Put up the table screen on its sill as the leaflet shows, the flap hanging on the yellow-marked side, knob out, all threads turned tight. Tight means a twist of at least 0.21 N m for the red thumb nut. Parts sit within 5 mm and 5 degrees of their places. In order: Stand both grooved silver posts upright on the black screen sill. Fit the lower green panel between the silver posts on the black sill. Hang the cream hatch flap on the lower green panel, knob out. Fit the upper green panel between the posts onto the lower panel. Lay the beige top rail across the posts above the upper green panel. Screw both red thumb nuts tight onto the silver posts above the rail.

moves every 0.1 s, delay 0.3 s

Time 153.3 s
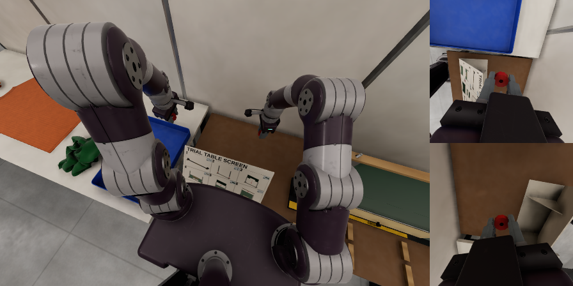C560 R553663360500600505501505400030e552554304 L452635362496596528538476589029e461532296

R501456483508500500500
R500467487506500500500
R500479492503500500500
R500490496
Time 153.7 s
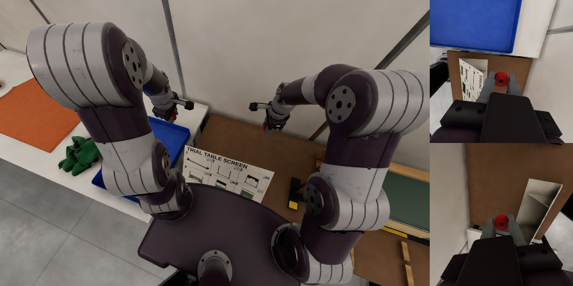C560 R553643353501598518501518402030e552540286 L452635363496596528538476589029e461532296

hold
hold
R501499499501500500500
hold
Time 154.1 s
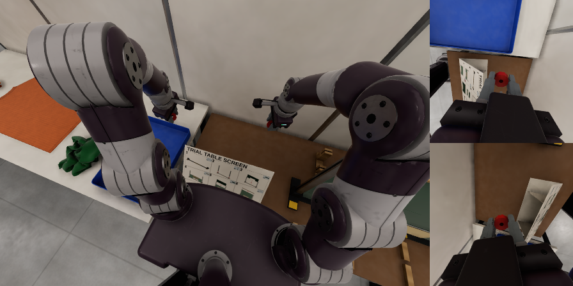C560 R552635351501597523501523403030e552537281 L452635363496596528538476589029e461532296

hold
hold
hold
R500498499 L500497499
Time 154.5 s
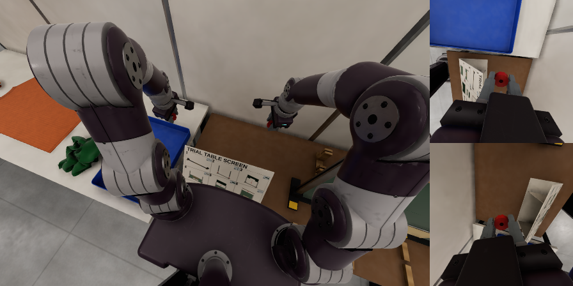C560 R553635351501597523501523403030e552537281 L452635363496596528538476589029e461532296

R500493499e500494501 L500493498e500494500
R500486499e500486501 L500486498e500486501
R500479498e500480500 L501479499e500480501
R500474498e500478498 L501474499e500478498
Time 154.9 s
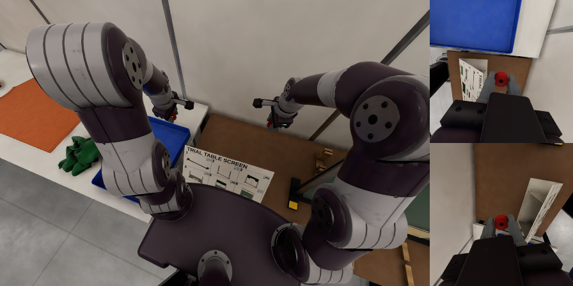C560 R552635351501597523501523403030e552537280 L452635362496596528538476589029e461532296

R501473499e500478498 L500473498e500478496
R501477499e500479500 L500476498e500479498
R500478498e500479500 L500477499e500479500
R500478498e500479500 L500478499e500479500
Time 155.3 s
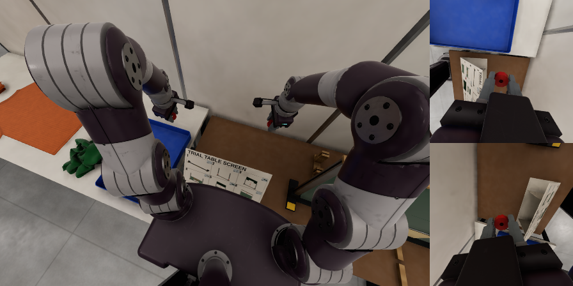C560 R552633351501597523501523403030e552537280 L452634363496596528538476589029e462532295

R500479499e500479500 L500479498e500479501
R500478499e500479500 L501479498e500479500
R500478498e500479500 L501478499e500479500
R501479498e500479501 L500479499e500479501
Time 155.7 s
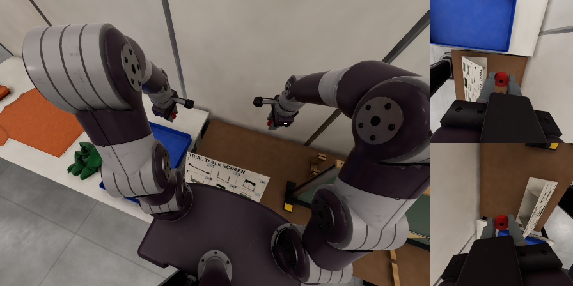C560 R552633351501597523501523403030e552537280 L452633362496596528538476589029e462532295

R501478499e500479501 L500479498e500479501
R500480499e500480501 L500480498e500479501
R500485498e500481503 L500484499e499481504
R500492498e500489503 L500492499e499489504
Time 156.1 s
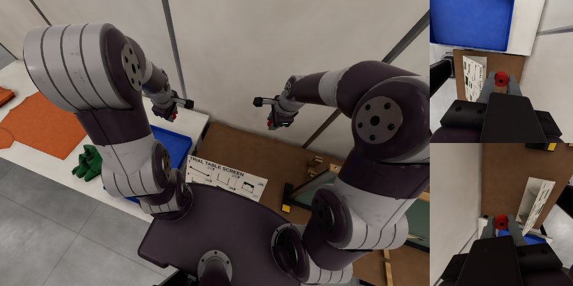C560 R553633351501597523501523403030e552537280 L452634363496596528538476589029e461532295

hold
hold
hold
L501498498
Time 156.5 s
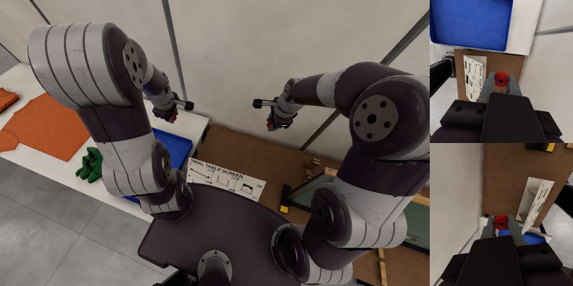C560 R552635351501597523501523403030e552537281 L452636363496596528538476589029e461532296

hold
B500498500
B500493500
B500486500
B500480500
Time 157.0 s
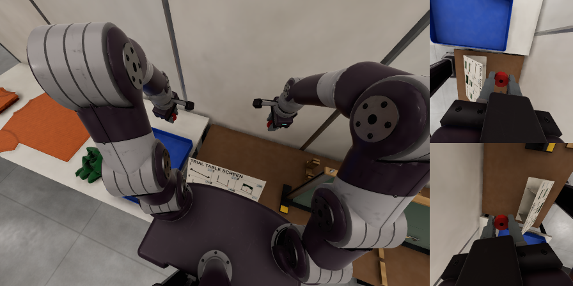C560 R552635351501597523501523403030e552537281 L452635363496596528538476589029e462532296

B500474500
B500467500
B500461500
B500456501
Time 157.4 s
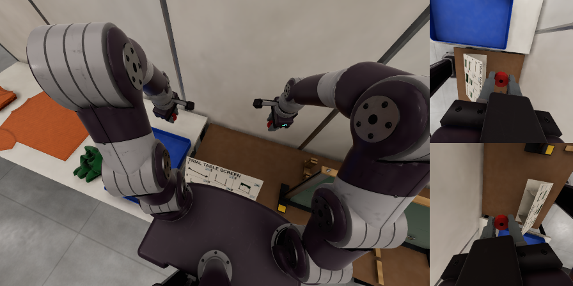C560 R553635350501597523501523403030e555537279 L453635362496596528538476589029e464532295

B500451501
B500446500
B500442500
B501438500
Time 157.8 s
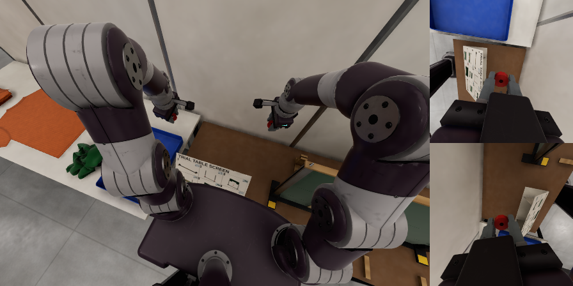C560 R553635351501597523501523403030e555537279 L453635362496596528538476589029e465532295

B501434500
B500431501
B500430501
B500428500
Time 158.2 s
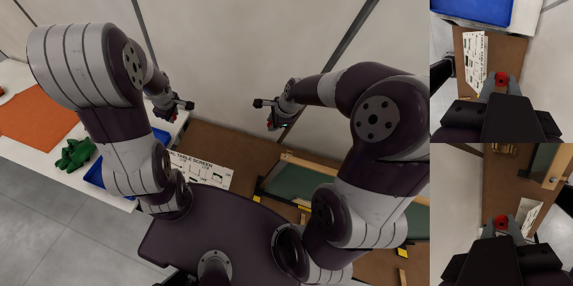C560 R553635351501597523501523403030e556537279 L453635362496596528538476589029e466532295

B500427500
B500426501
B500426501
B500427500
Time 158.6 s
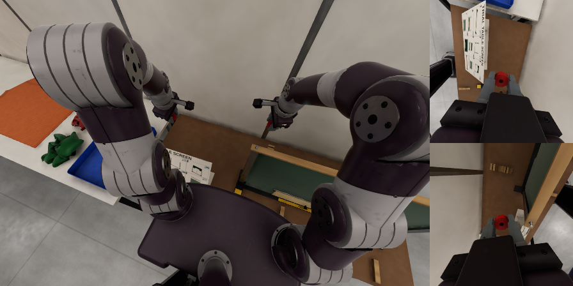C560 R552635351501597523501523403030e555537279 L453635362496596528538476589029e465532295

B500429500
B501431501
B501433501
B500436500
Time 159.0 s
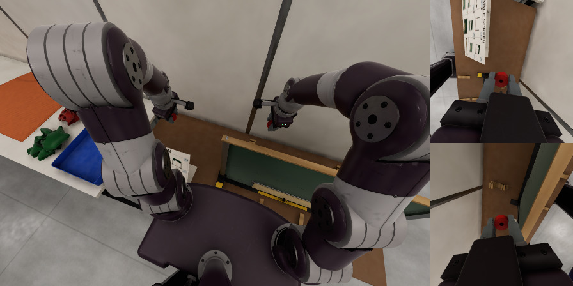C560 R552635351500597523501523403030e555537279 L452635363496596528538476589029e464532295

B500439500
B500444500
R499499499 B500448500
B500453500
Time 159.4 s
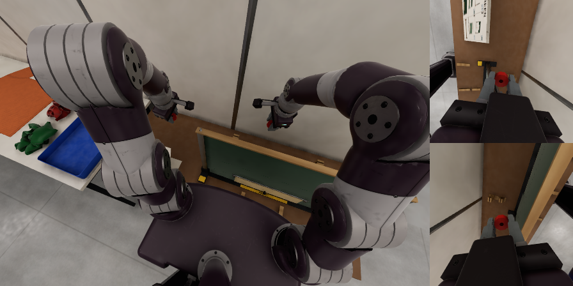C560 R552635351500597523501523403030e554537280 L452635362496596528538476589029e464532295

B500458501
B500464501
B500471500
B500477500
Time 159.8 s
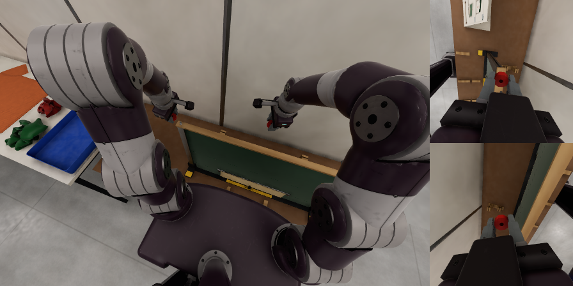C560 R552635351500597523501523403030e553537280 L452635363495596528538476589029e462532296

B500482500
B500489500
hold
hold
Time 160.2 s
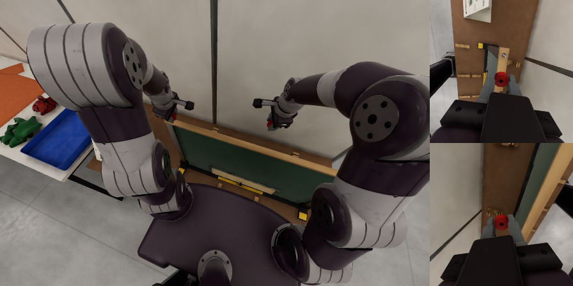C560 R552635351500597523501523403030e551537281 L452635363495596528538476589029e461532296

hold
R503499496499493498500 L497499500499496499500
R512499490498484497500 L499498499498491498500
R524498483497472495500 L499497500497485497500
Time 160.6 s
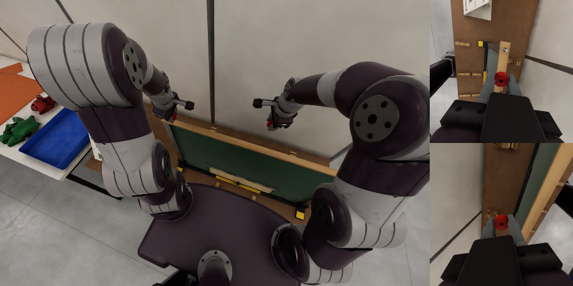C560 R552635351500597523501523403030e551537281 L452635363496596528538476589029e461532296

R532498478496462492500 L497496501496479496500
R536499475495455490500 L495496502495475495500
R537498474494452489500 L494496502495474494500
R537498473494451490500 L494497502495473494500
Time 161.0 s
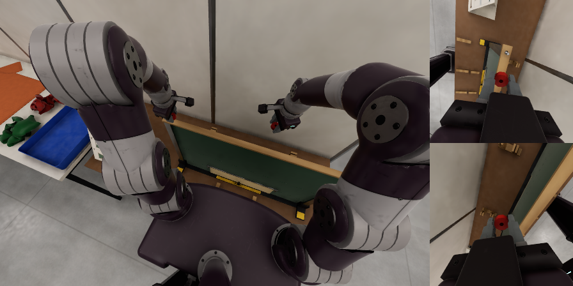C560 R559635346499598520532519407030e555536278 L451635363495597523521478595029e461533298

R538498473494451491500 L494497503495473495500
R538499473495450493500 L494498503496473496500
R539499472495450494500 L494499503496473497500
R539499472495450496500 L494499502496472497500
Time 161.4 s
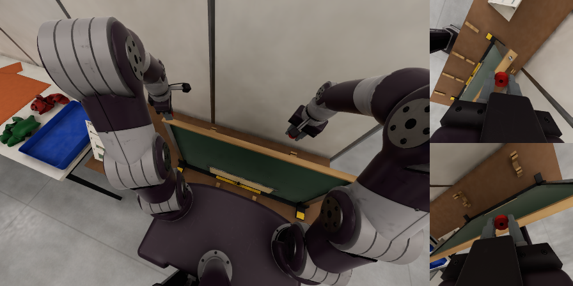C560 R575634336500599513587506451030e560535274 L449634365497599514481486597029e460534303

R539500472494450497500 L494499502495472498500
R539500472494450497500 L494499503496472498500
R539499472496450497500 L494499504497472498500
R539499472497450497500 L494499503498472499500
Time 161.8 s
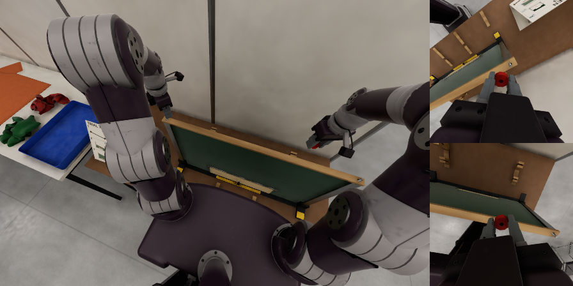C560 R591634324498600506597500524030e566535271 L446633366498600506442494581029e458535308

R539499472498450498500 L494499503499472499500
R538500473499450498500 L494499503500473500500
R537500474499451499500 L494499503500474500500
R533499476499457499500 L495499503500476500500
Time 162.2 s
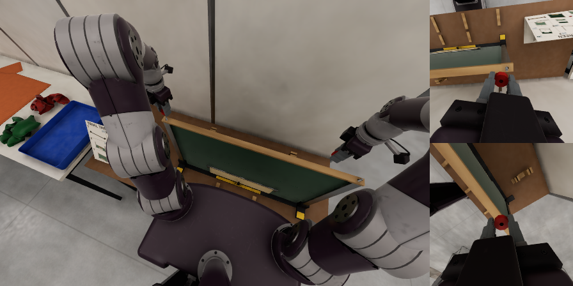C560 R606634314498600500562501578030e570535269 L444633368499600501416499555029e457537311

R528499480500464499500 L496499503500480500500
R520499486500474499500 L496499502500486501500
R512499490500483499500 L497499500501491500500
R506499494500490499500 L498500499501495500500
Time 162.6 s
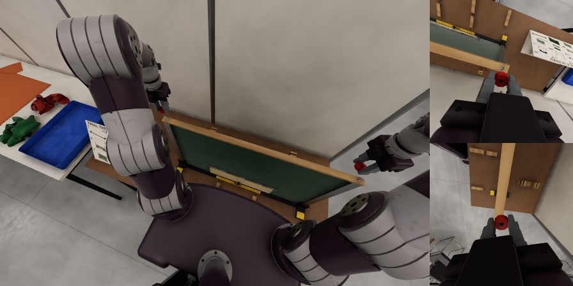C560 R622634303498600499490501600030e578537267 L441633370500600500401500515029e455538314

R503499496500495499500 L499499499500497500500
L499499499
R500499499500499500500
R500499499
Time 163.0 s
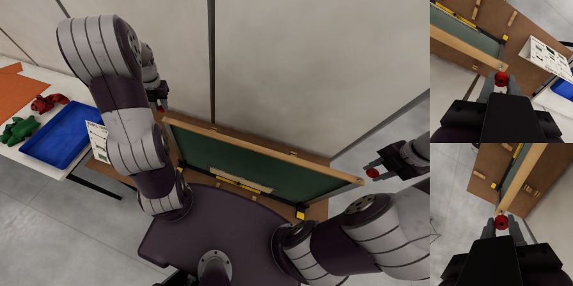C560 R627634299499600499467501595030e580537266 L440633371499600501400499502029e455538314

hold
hold
hold
hold
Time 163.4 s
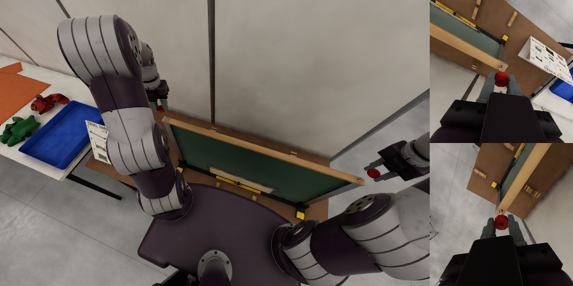C560 R628634299499600499466501594030e580538266 L440633371499600500400499502029e455538314

hold
hold
R499499498
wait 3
R503509500500501500500 L500508501
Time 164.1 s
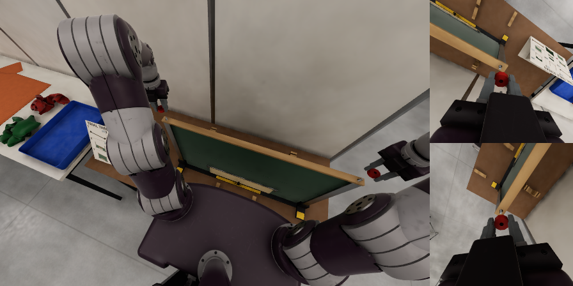C560 R628634299499600499466501594030e580537266 L440633371499600500400499502029e455538314

R506519500 L501518503
R507523500 L501522504500501500500
R507521500500501500500 L501520504
R503514500 L500514501
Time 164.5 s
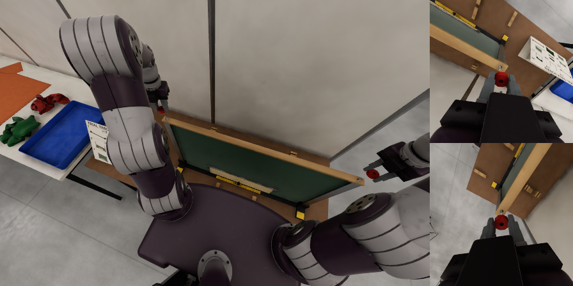C560 R629638299499600499467501594030e583539268 L440637372499600500400499502029e455540317

R498507498 L499507497
R496504497 L499504495
R496504497 L499504495
R496505498 L500504496
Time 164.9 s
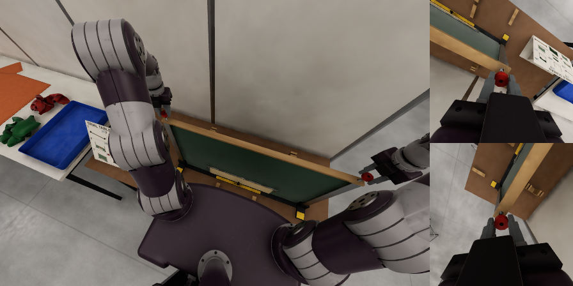C560 R630645299499600498468501595030e586542270 L440644372499600500400499503029e453542320

R497505499 L500505497
R498504500 L500505498
R499504499 L500504498
hold
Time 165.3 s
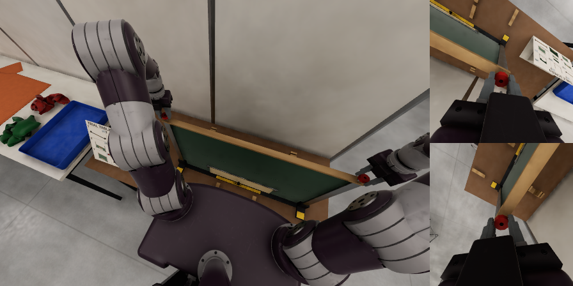C560 R629647299499600499468501595030e587542271 L441646372499600500400499503029e454542321

R499500498 L499500498
hold
hold
hold
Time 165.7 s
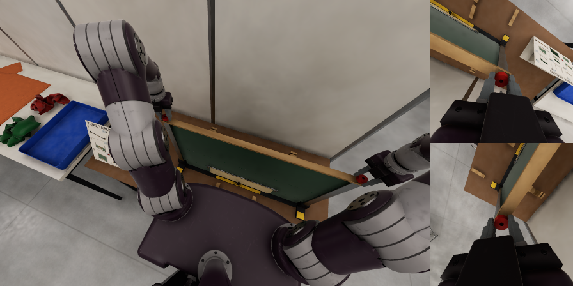C560 R629648299499600499468501595030e587543271 L441647371499600500400499503029e453543321

hold
R500503499 L500503499
R499506499500504500500 L500506499500504499500
R499505499500523499500 L500505499500523499500
R499502499500543499500 L499502499500543500500
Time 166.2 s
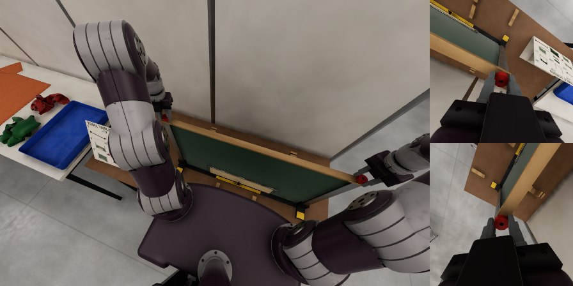C560 R629649299499600499468501595030e587543271 L441648371499600500400499503029e453543322

R499502499500553500500 L499502499500553500500
R499502500500555500500 L500502499500555500500
R500502500500555500500 L500502499500555500500
R499502499500556500500 L500502499500556500500
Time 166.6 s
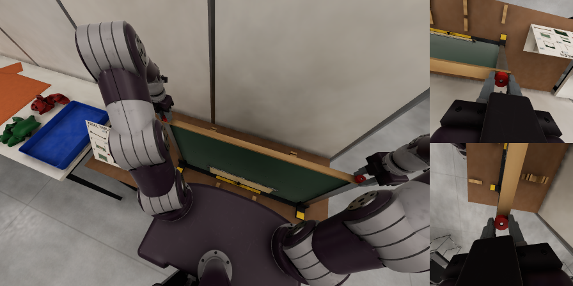C560 R629650299499600499510501599030e588543272 L441649372500600500410500544029e453543323

R499502499500556500500 L500502499500556500500
R499502499500555500500 L499502499500555499500
R499502500500555500500 L499502499499555499500
R499502500500555500500 L500502499499556500500
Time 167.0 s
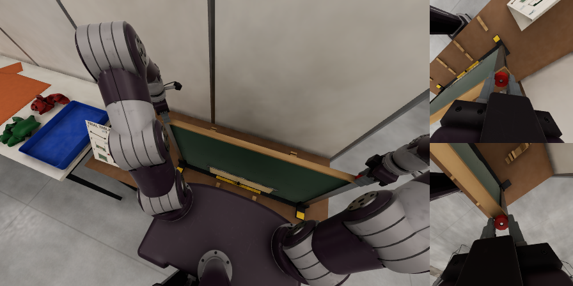C560 R629650299500600499586501552030e588543272 L441649372499600501481499598029e453543322

R499502500500555500500 L501503499500556500500
R500502499501556500500 L500502499500555500500
R500502499501556500500 L500502499499555500500
R499502499500555500500 L499502499499556500500
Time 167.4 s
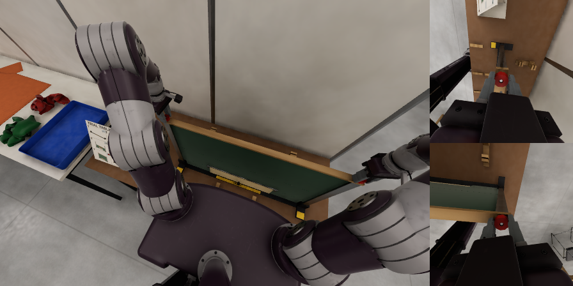C560 R629650300500600499596500473030e588543272 L441649372500600501559500580029e453544322

R499502500500555501500 L499503499500555500500
R499502500500555500500 L500503498500555500500
R499502499500556500500 L500503498499556500500
R499502499500556500500 L500503499499556500500
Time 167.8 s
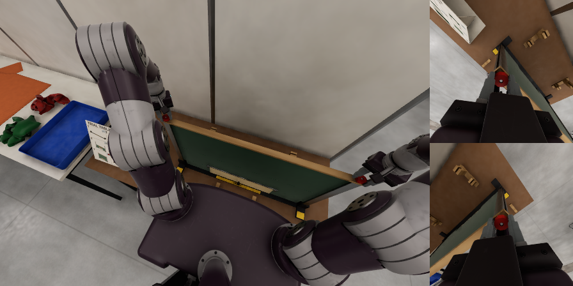C560 R629650300500600499546499411030e588544272 L441649372500600501599500512029e453544322

R499502500500555500500 L499503499500555500500
R499502500500555500500 L500503499500555500500
R499502499500555500500 L500503499500556501500
R499502499500555500500 L500503499500556501500
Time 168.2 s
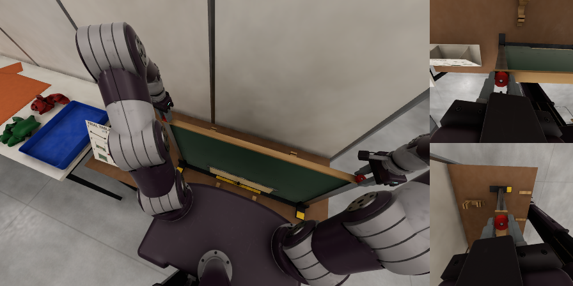C560 R629650300500600499466499406030e588544272 L441649372500600500576500435029e453544323

R499502500500556500500 L499503499500555500500
R499502500500556500500 L499503500500555500500
R499502500500555500500e503498502 L499503500500556500500e500502502
R499502500500555500500 L500503499500556500500
